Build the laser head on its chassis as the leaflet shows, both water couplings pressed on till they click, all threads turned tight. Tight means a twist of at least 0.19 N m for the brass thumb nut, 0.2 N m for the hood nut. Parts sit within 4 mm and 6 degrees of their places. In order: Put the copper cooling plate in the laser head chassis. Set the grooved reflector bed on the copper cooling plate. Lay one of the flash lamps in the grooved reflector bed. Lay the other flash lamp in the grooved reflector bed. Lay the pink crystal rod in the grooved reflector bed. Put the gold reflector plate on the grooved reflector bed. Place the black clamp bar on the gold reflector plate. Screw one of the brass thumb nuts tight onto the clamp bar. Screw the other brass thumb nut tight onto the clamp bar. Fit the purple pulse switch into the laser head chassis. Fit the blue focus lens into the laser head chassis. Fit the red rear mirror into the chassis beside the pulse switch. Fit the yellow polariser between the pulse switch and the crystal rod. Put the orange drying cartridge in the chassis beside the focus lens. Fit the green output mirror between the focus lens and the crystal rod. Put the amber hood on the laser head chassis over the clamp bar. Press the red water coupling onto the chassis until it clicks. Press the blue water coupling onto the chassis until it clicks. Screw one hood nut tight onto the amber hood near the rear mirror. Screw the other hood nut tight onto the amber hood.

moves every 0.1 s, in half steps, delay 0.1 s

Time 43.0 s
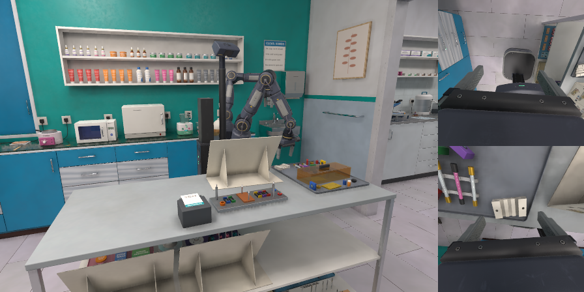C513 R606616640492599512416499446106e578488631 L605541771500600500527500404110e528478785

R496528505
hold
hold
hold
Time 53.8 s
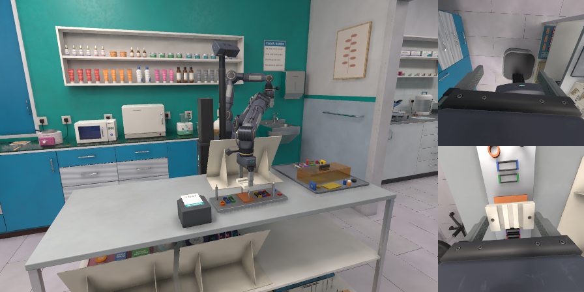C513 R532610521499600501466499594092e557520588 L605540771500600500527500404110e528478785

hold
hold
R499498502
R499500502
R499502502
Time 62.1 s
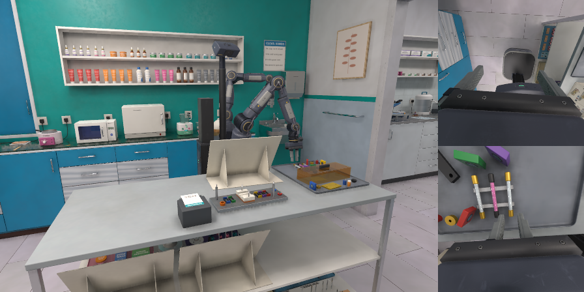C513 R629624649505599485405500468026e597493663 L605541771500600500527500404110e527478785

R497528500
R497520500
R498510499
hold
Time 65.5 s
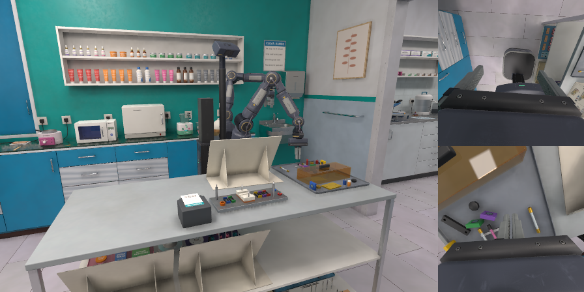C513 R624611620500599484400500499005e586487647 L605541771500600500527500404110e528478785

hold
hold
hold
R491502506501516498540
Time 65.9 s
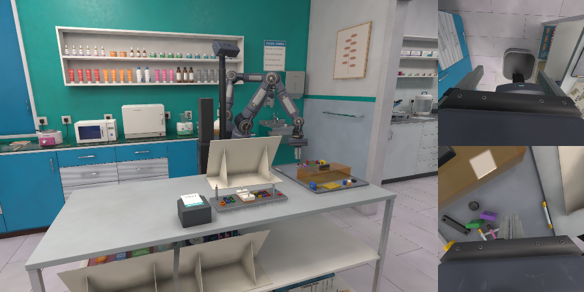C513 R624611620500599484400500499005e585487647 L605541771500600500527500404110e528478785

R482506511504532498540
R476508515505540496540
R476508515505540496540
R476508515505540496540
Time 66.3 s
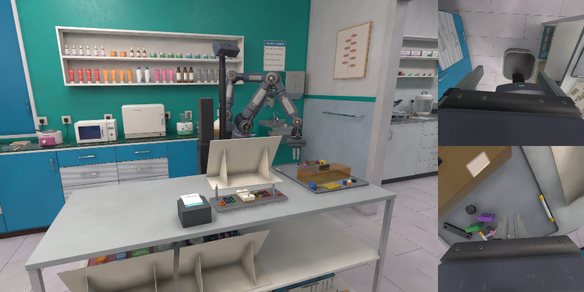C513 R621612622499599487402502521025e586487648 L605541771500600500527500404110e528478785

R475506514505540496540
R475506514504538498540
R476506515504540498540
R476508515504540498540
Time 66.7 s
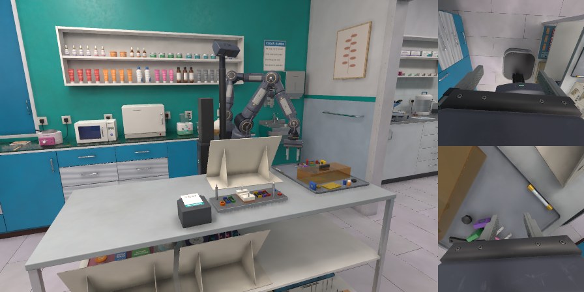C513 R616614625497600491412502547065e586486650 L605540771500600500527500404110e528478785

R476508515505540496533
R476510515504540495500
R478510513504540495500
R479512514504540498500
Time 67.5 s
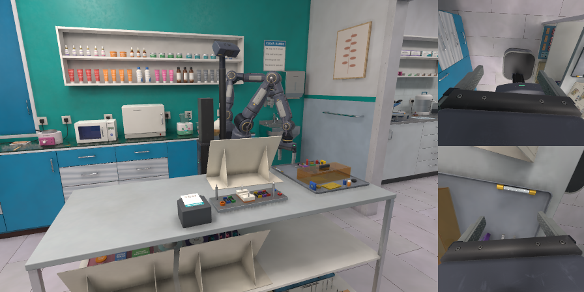C513 R608619630499600498452501588105e588488649 L605541771500600500527500404110e528478785

R495526504502526497500
R497518500501514498500
hold
hold
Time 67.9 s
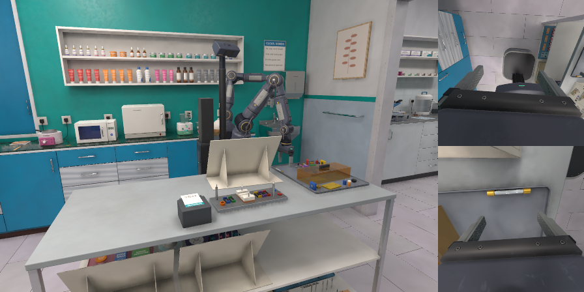C513 R608623631500600500466500594105e591490648 L605541771500600500527500404110e528478785

R497498500500500500500
R496498499499500502497
R482494494496500512500
R468486489493502522500
R460482487490502530500
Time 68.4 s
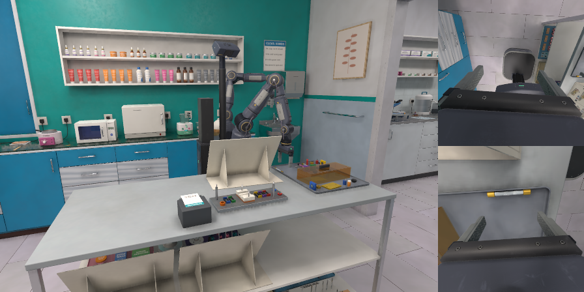C513 R605623630494600498466500594102e592490653 L605540771500600500527500404110e528478785

R461486486489502532500
R471500488491500526500
R480514493493500520500
R488514496
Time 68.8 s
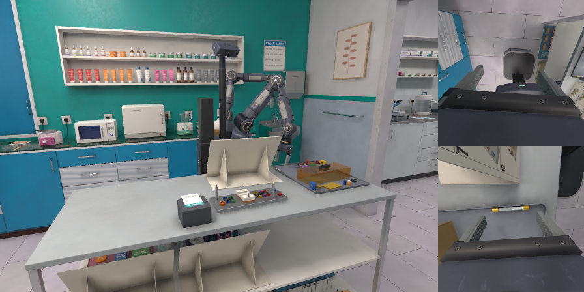C513 R599621628475597492467500594102e598495662 L605541771500600500527500404110e528478785

hold
hold
hold
hold
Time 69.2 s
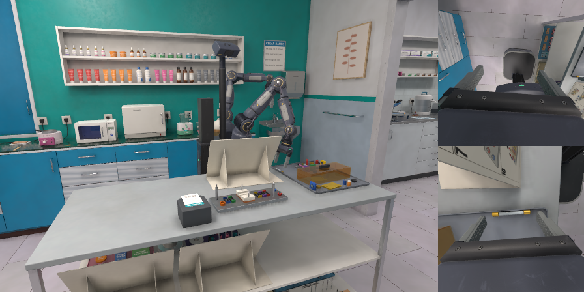C513 R598623627472596491467500595102e600496663 L605540771500600500527500404110e527478785

hold
R500510500499500502497e508508496
R502522501e519518494
R500532500
R500532500
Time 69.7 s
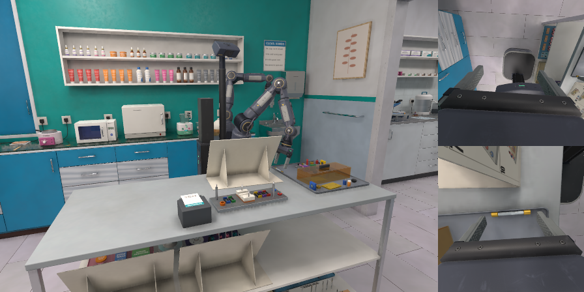C513 R598625627472595490467500595102e601498662 L605541771500600500527500404110e528478785

R497528500
R497520500
R497512500
hold
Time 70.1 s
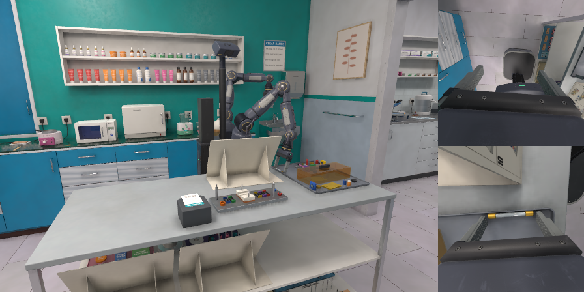C513 R598631627472595490467500595099e606503661 L605541771500600500527500404110e527478785

hold
R497498500498502499488
hold
hold
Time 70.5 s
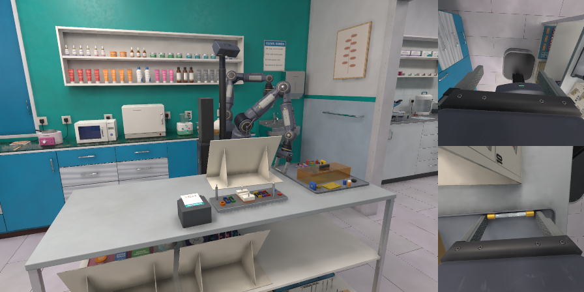C513 R598632627472595490468501595099e606503661 L605541771500600500527500404110e527478785

hold
hold
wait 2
R500498500500500500495
hold
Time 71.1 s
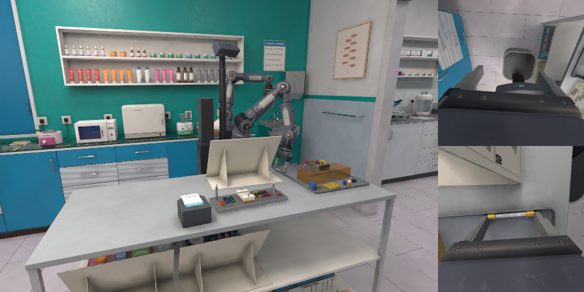C513 R598632627472595490468501595091e606503661 L605541771500600500527500404110e528478785

hold
hold
R498474499501496498500
R500446497503492500500
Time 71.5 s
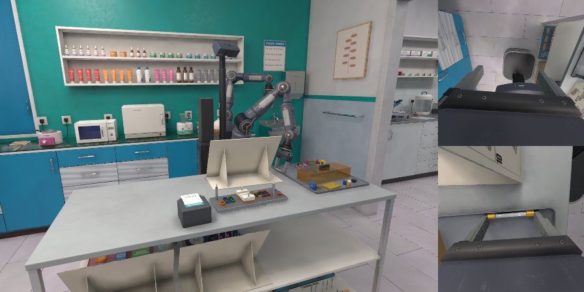C513 R599630627472595490467501594091e605501661 L605541771500600500527500404110e528478785

R507418488504482498500
R518408473504474498500
R530416450506470499500
R539430427506470499500
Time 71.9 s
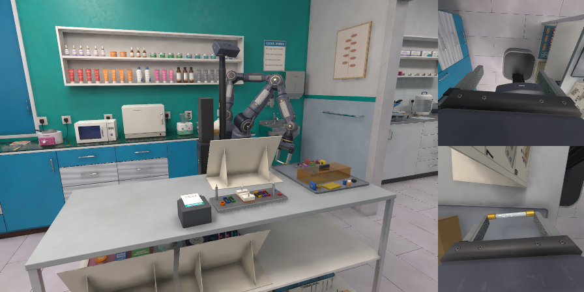C513 R601615624475596489455499589091e595492661 L604541771500600500527500404110e528478785

R536450405507468498500
R526470395505468496500
R510486390505468496500
R494494388505470496500
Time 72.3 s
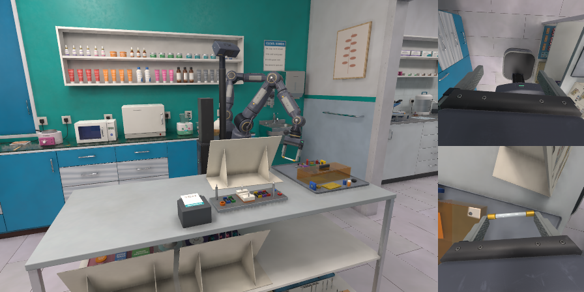C513 R608606602480597489434495575091e589489648 L605541771500600500527500404110e528478785

R477498388505470496500
R465498396505470496500
R453498400505468496500
R445498404505468496500
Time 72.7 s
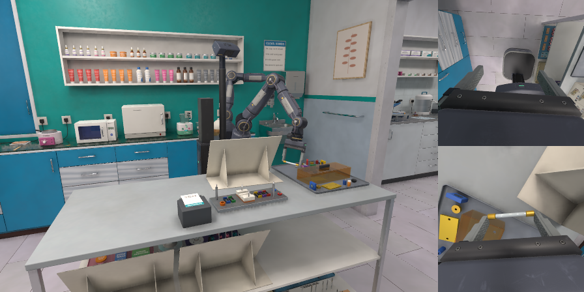C513 R602606579484598489419493559091e586491634 L605540771500600500527500404110e528478785

R435498407505468496500
R430498413505468496500
R427498418505470496500
R423498420505470496500
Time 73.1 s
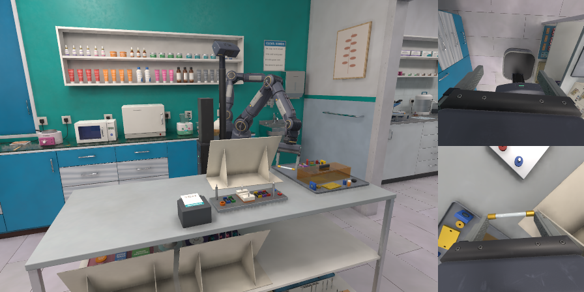C513 R588606561489599490408494539091e580494621 L605540771500600500527500404110e528478785

R417498423505468496500
R416498425504468498500
R415498429504468498500
R411498431505468496500
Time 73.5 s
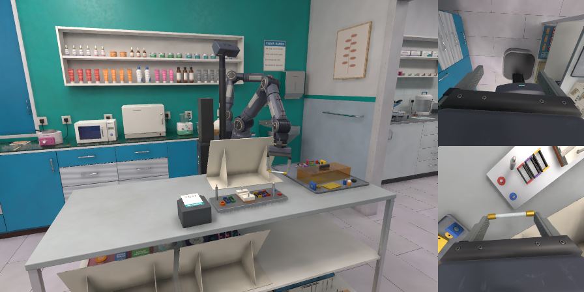C513 R572606545493599492402494517091e573498610 L605540771500600500527500404110e528478785

R407498433505468496500
R411498436505470496500
R409500437505470496500
R405502437506468499500
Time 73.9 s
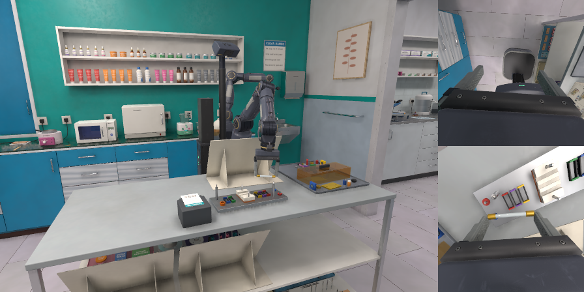C513 R553606531497600495400497495091e564506599 L605540771500600500527500404110e528478785

R405512439504468498500
R412524444505470496500
R427542458505472496500
R452554471504476498500
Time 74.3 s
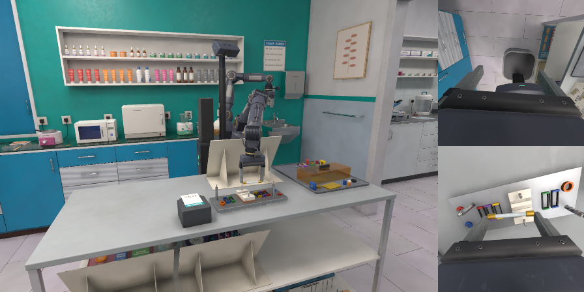C513 R537610520499600499403499476091e556515591 L605540771500600500527500404110e528478785

R475550486500484500500
R490538497500492500500
R499520502
hold
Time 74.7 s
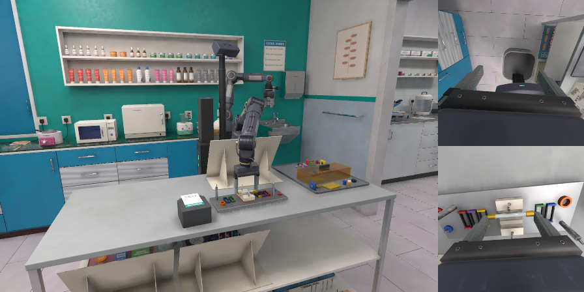C513 R532620518500600500406500466091e550525585 L605540771500600500527500404110e528478785

hold
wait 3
R499496504
hold
R500498503
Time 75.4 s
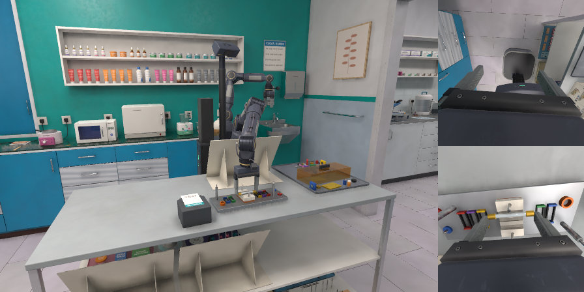C513 R533620518500600500406500466091e550524585 L605540771500600500527500404110e528478785

hold
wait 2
R499500502
R500502500
R500504500
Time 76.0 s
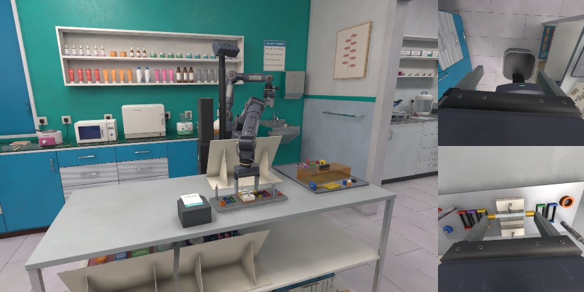C513 R533620518500600500406500466091e550525585 L605540771500600500527500404110e528478785

R500504503
R499504502
R499504502
R499506502
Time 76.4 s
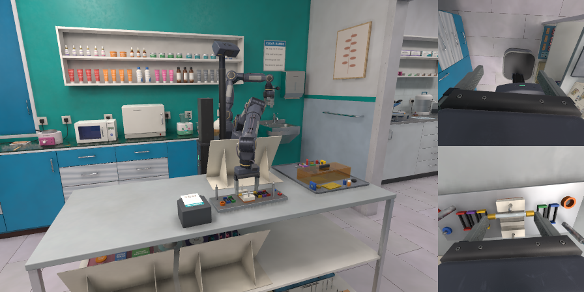C513 R533621518500600500406500466091e550526584 L605540771500600500527500404110e528478785

R499506502
R499508502
R499508502
R499506502
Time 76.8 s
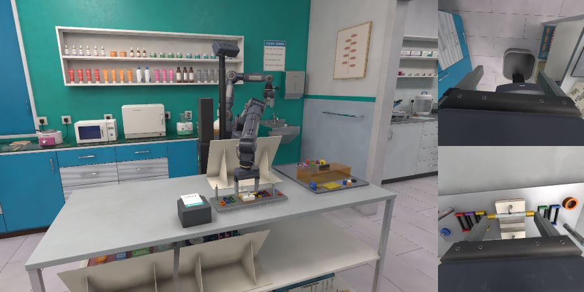C513 R533623518500600500406500466091e550526584 L605540771500600500527500404110e528478785

R499504502
hold
hold
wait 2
R499500502500500500510
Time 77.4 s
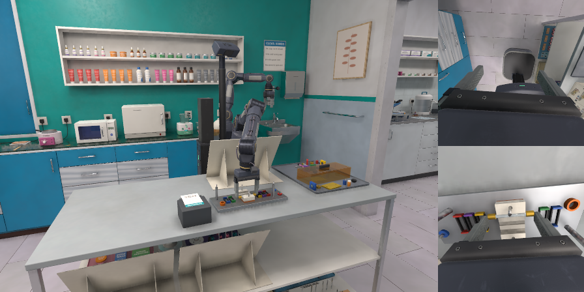C513 R533624518500600500406500466091e550527584 L605540771500600500527500404110e528478785

hold
hold
hold
hold
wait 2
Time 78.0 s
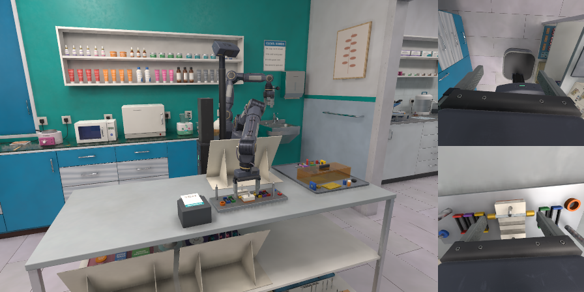C513 R533624518500600500406500466101e550527584 L605540771500600500527500404110e528478785

hold
R500466503
R506436505498500499460
R528414509498502499460
R554414518500502500460
